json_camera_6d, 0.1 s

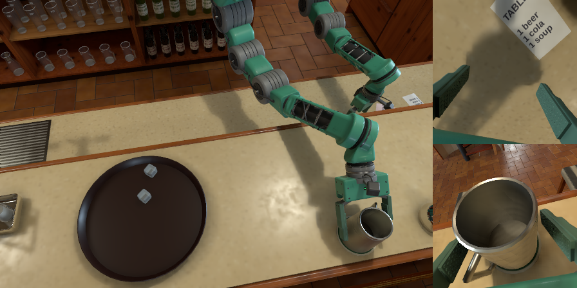R 368 213 728, 14 99 9, -98 15 -9, 104. L 566 -114 1206, 0 52 86, -83 48 -29, 104. Base. Camera 1029, 0 -51 -86
{"right": {"position": [0.368, 0.213, 0.728], "rotation": [0.101, 0.079, -0.992, -0.985, 0.149, -0.088], "gripper": 0.104}, "left": {"position": [0.566, -0.114, 1.206], "rotation": [0.561, 0.708, -0.428, -0.827, 0.482, -0.288], "gripper": 0.104}, "base": [0.000, 0.000, 0.000]}

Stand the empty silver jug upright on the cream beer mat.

{"right": {"position": [0.363, 0.175, 0.723], "rotation": [0.100, 0.079, -0.992, -0.985, 0.149, -0.088], "gripper": 0.104}, "left": {"position": [0.566, -0.114, 1.206], "rotation": [0.561, 0.709, -0.427, -0.827, 0.482, -0.288], "gripper": 0.104}, "base": [0.000, 0.000, 0.000]}
